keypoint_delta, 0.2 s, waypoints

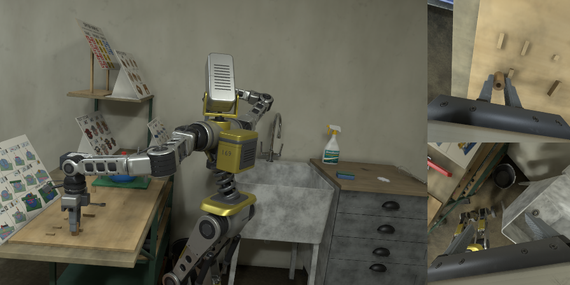R 18 282 1916, 0 100 0, 56 0 83, 110. L -419 536 1039, 1 100 0, -4 0 100, 23. Base. Camera 580, 2 20 98, 100 -9 0

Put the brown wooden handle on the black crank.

L501478504501500478499500523 B500500500
